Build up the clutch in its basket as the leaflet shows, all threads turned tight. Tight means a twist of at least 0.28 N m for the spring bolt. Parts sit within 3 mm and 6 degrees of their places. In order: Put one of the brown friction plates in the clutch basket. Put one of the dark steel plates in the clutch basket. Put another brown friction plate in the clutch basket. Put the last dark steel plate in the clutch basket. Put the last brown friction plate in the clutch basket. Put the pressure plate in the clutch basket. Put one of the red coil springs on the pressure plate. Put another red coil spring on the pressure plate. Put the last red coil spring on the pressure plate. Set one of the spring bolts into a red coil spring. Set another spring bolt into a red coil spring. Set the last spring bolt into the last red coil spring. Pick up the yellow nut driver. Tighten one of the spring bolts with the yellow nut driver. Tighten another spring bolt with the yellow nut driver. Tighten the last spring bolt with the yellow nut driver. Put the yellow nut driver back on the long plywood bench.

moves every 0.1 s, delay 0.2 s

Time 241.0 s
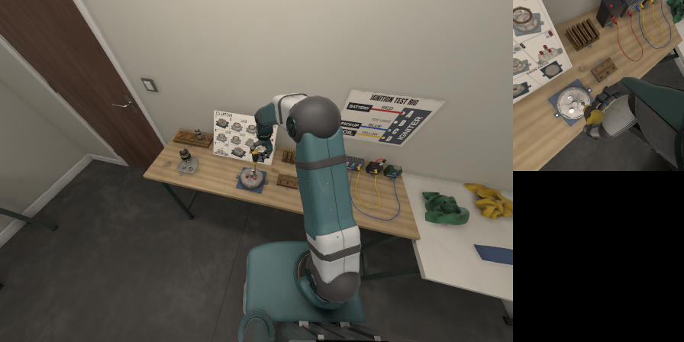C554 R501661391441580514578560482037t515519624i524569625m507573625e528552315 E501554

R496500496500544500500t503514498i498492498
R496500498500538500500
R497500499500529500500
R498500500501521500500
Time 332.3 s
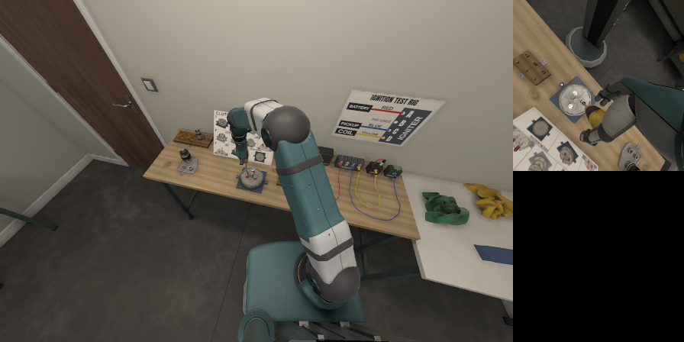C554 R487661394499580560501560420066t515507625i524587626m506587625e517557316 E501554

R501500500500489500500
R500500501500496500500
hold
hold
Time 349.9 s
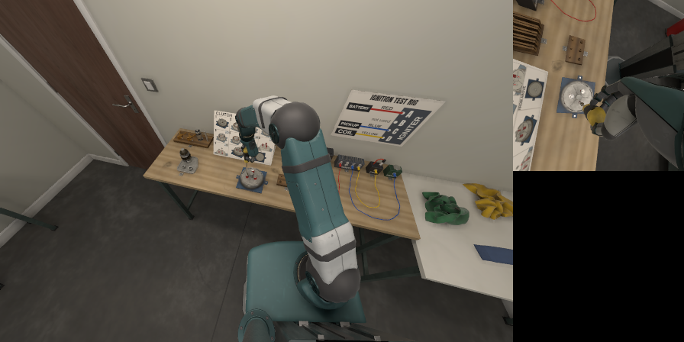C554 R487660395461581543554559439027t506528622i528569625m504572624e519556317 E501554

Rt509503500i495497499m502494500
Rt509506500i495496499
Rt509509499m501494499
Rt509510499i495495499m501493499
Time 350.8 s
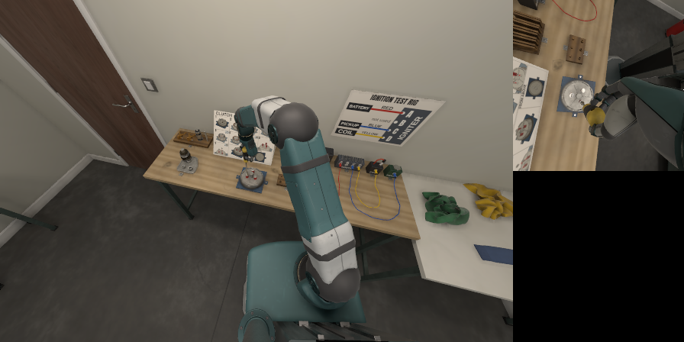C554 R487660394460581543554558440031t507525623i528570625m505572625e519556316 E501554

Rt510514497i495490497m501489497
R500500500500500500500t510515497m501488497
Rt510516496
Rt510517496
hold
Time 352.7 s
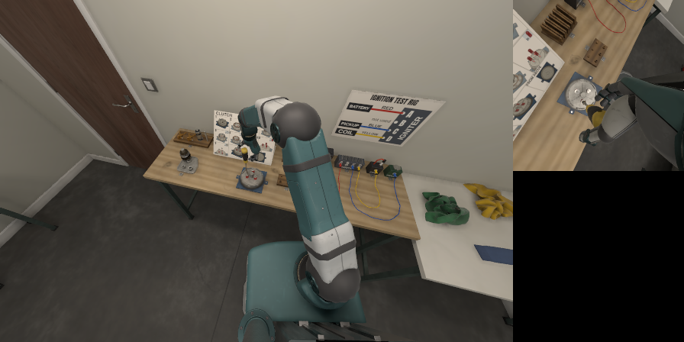C554 R487661395445580525573560467068t515505624i524588625m506587625e521557318 E501554

R502496501500488500500
R503492501500481500500
R504489502500473500500
R503486503500466500500
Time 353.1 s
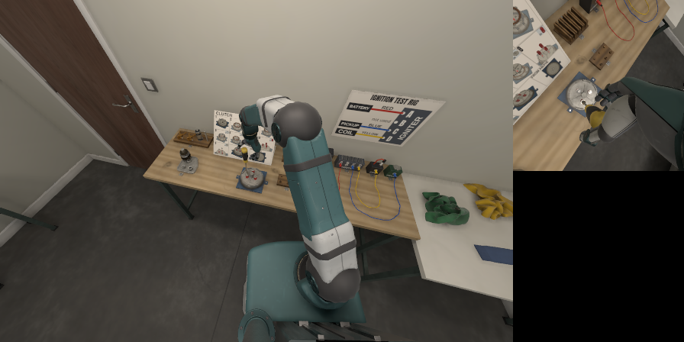C554 R487659395442580514578560481067t515506624i524588625m506587625e522556318 E501554

R501484504500461500500
R500484504500458500500
R499484504500456500500
R498485504500455500500
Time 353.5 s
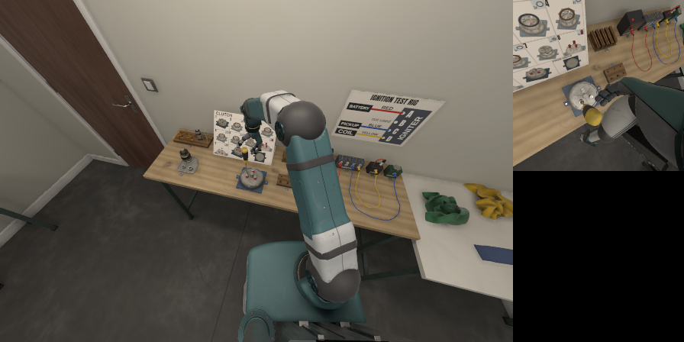C554 R488653395443580481576560525067t515506624i524588625m506587625e524557318 E501554

R497486504500455500500
R496489503500458500500
R496493502500461500500
R497496501500468500500
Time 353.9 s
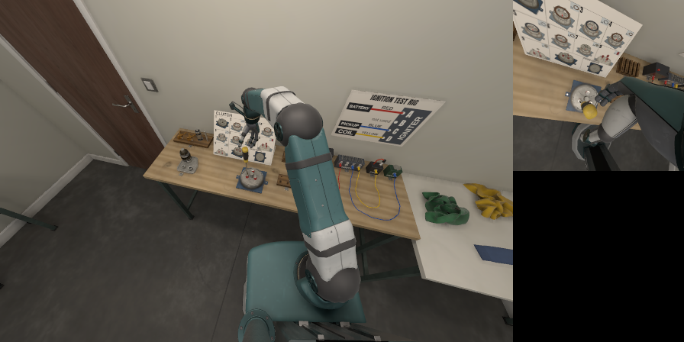C554 R488647396467580450544560566067t515506624i524588625m506587625e523560321 E501554

R498498501500477500500
R499499501500486500500
hold
hold
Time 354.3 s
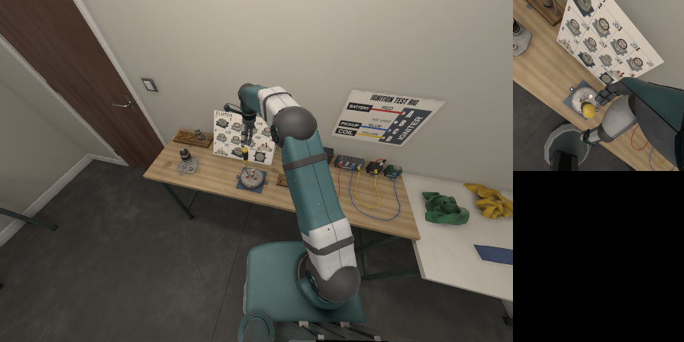C554 R487646396487580441518560578067t515506624i524588625m506587625e522563323 E501554

hold
hold
hold
hold
Rt500496501i498505501m499488497
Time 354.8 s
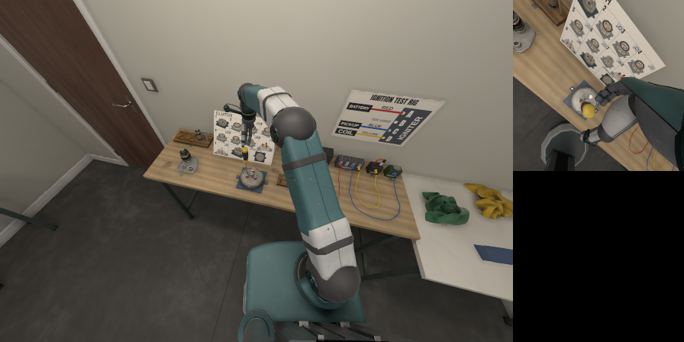C554 R487646396487580441517560578067t515506624i524588625m506587625e522563323 E501554

Rt500490500i495511500m499471484
Rt500485499i494515499m499463466
Rt500487498i494512498m501471456
Rt500492498i498506498m501486469
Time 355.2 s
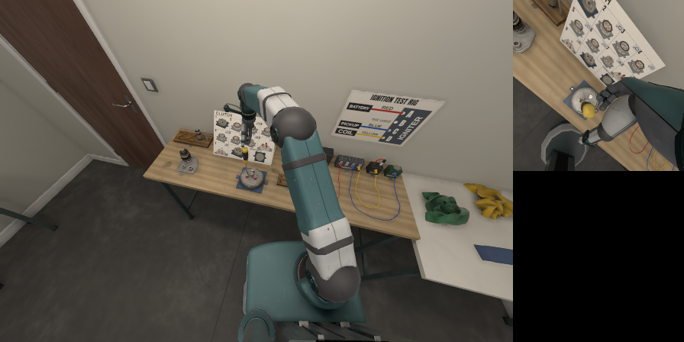C554 R487646396487580441517560578067t515496625i519599626m505557607e522563323 E501554

Ri498502499m501496485
Rm500500495
Ri499503499m500500498
hold
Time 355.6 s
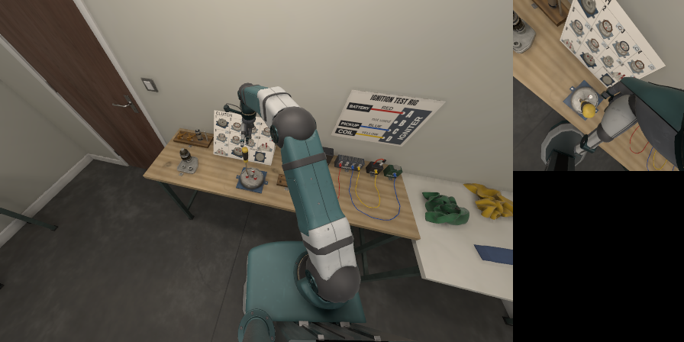C554 R487646396487580441517560578070t515488623i516603625m506544575e522563323 E501554

hold
hold
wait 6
R498500499503497501500t500514502i500493502
R497500498506495502500t500518502i500489502
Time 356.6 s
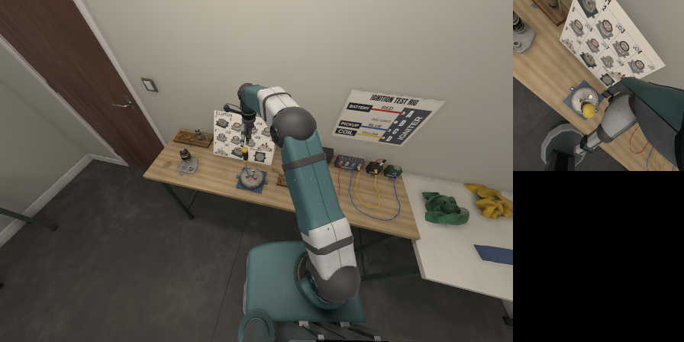C554 R487646396487580441517560578072t515488623i516606624m506543574e522563323 E501554

R498500498510492503500t500515501i500488501
R499501498513489504500t500511500i500489500
R500503497517486504500t500505500i500490500
R500507496520484504500t500502500i499495500
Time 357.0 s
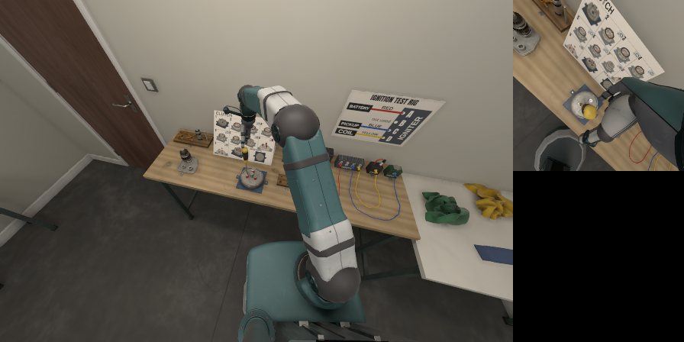C554 R487646396490585449508552585048t515505625i516593626m506543574e523556318 E501554

R500511496521484503500t500510499i500494500m500500499
R499514497521485502500t500503500i500497500m501500500
R499516497520487501500t500501500i500496500m501500500
R500516497517489500500t501509499i501489499m500500499
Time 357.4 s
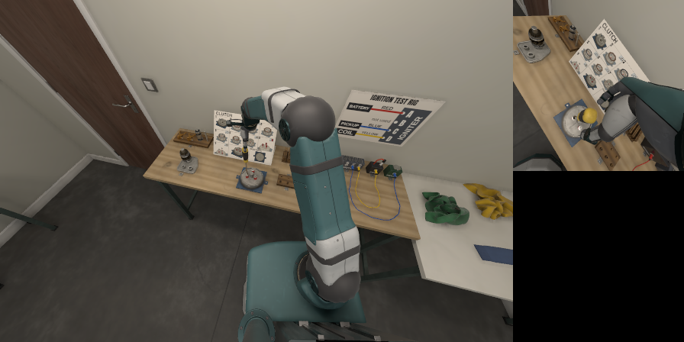C554 R487651395495596474484525596035t515513624i515584626m506543574e525548310 E501554

R500515498513491500500t500499500i500500499m499500500
R500513499510494500500i500502500
R500510499
R500507500
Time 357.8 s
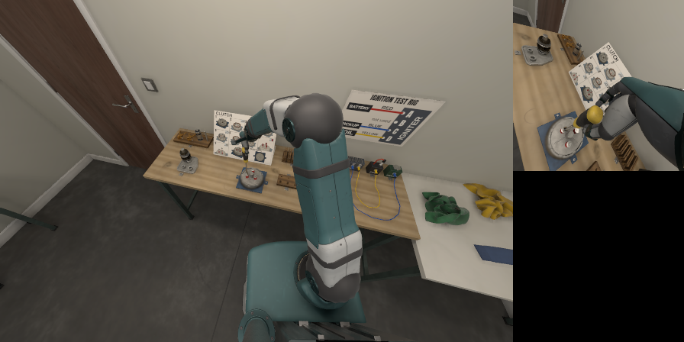C554 R486657395497600496469503595030t515516624i516579625m506543574e525547308 E501554

R500504500500500500500
hold
Rm500500502
Rm501500503
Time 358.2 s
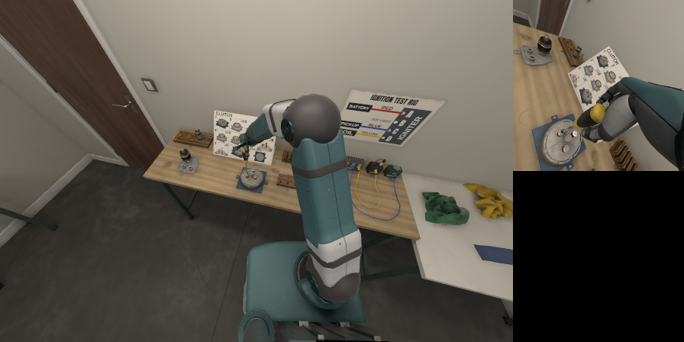C554 R487659395497600499468500595035t515512624i515581626m506543572e525548309 E501554

Rt500505500i500495500
Rm500500502
Rt500505500i500495500
Rt500504500i500495500
Rt500504500i500495500
Rt500504500i500495500
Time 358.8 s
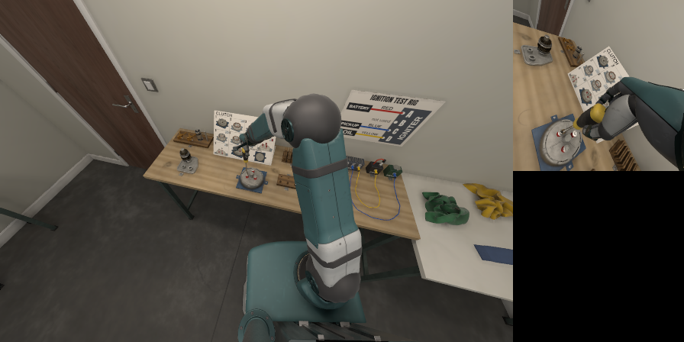C554 R487659395497600499468500595027t515517625i516576626m506543573e525548309 E501554

Rt500504500i500495500
Rt500505500i500495500
Rt500505500i500495500
Rt500505500i500494500
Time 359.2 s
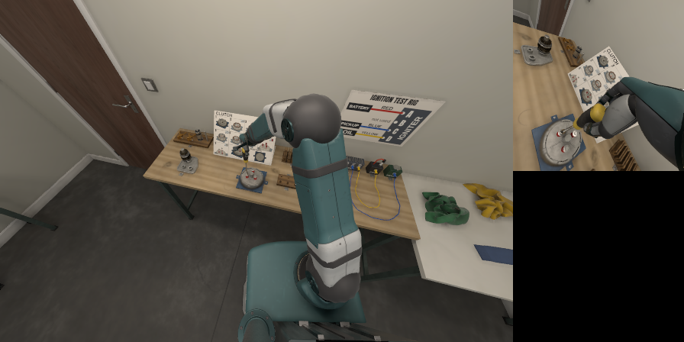C554 R487659395497600499468500595019t515522625i516569626m506543573e525548309 E501554

Rt500504499i500496499m500501501
Rt500509498i501491497m500501499
Rt501515496i502485495m500500497
Rt501516496m500500497
Rt501517496i502485496m500500497
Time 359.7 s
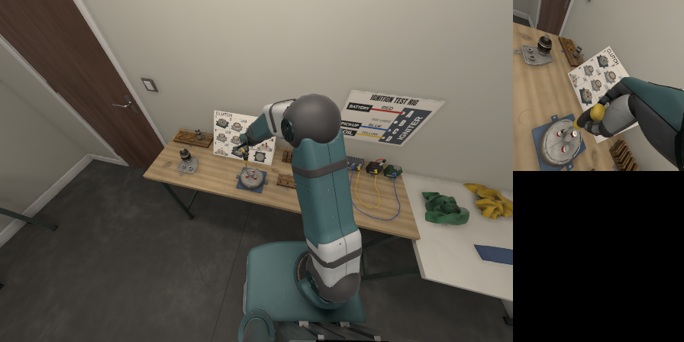C554 R487659395497600499468500595016t515524625i516566625m506544571e525548309 E501554

R500501500m500500497
R500500500m500500497
R500498500m500500497
R501496500t501514496i501486496m500500497
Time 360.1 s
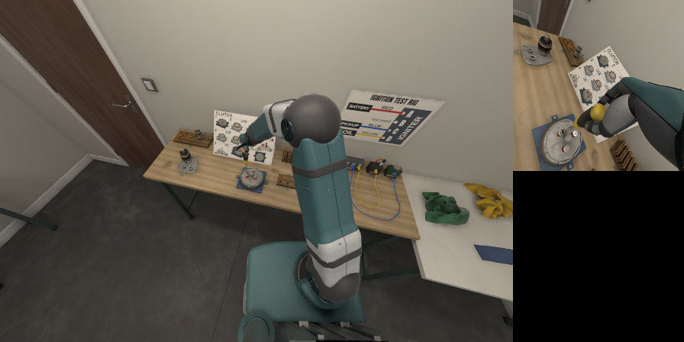C554 R486659395497600499468500595015t515525624i516566625m506544567e525548309 E501554

R501494501t501509498i501491498m500500497
R501492501t501507498i501493498m500501498
R503493503500501500500
R505494505t500508498i501492498
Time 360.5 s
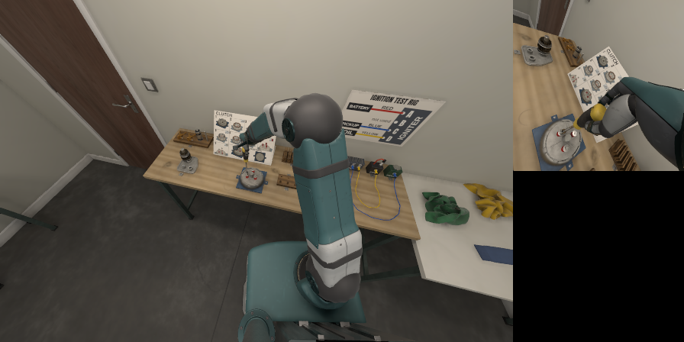C554 R487657395497600499468500595016t515524624i515567625m506544563e525547308 E501554

R507496507500502500500t500510498i501490498
R509498508500502500500t500512498i501489498
R510500510500502500500t501513497i502487496
R511500511500503500500t501515497i502485496
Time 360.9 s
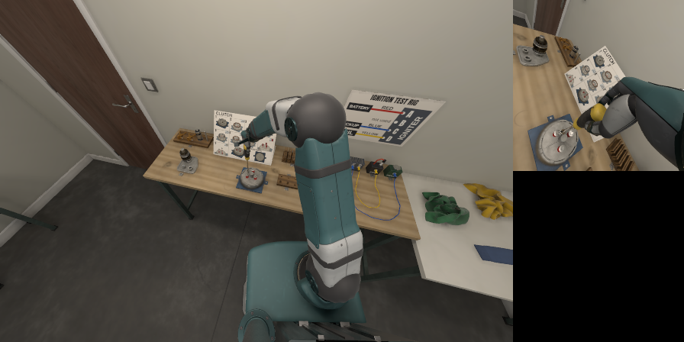C554 R490656398497600499470500596016t515524624i515567626m506545563e526547308 E501554

R511500511500503500500t501516496i502484495
R510500510500502500500
R508500508
R507500505501501500500
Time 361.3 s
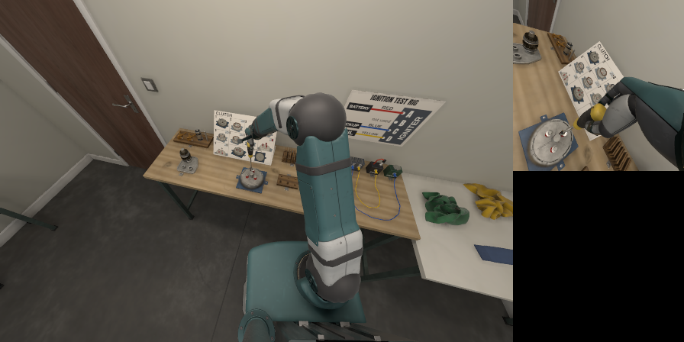C554 R494656402497600499474500597016t515525624i515566625m506545563e528548311 E501554

R505500503
R502500502500501500500
R501500501
hold
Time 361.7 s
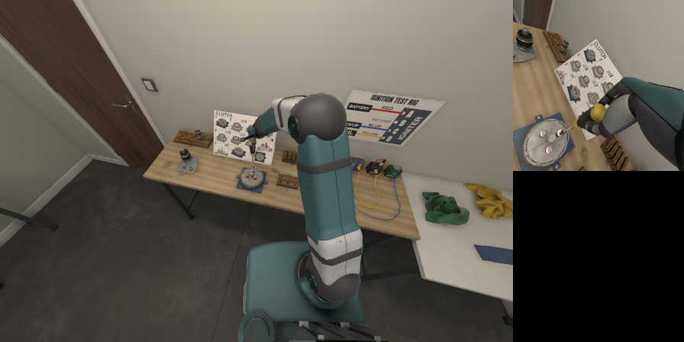C554 R496656404497600499475500597016t515525624i515566625m506545563e528549312 E501554

hold
hold
Rm499497500
hold
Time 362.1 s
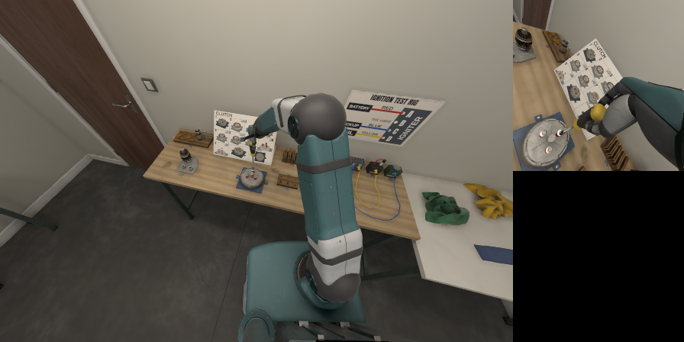C554 R496656404497600499475500597016t515525624i515566625m506545563e528549312 E501554

hold
Rm500498501
hold
hold
hold
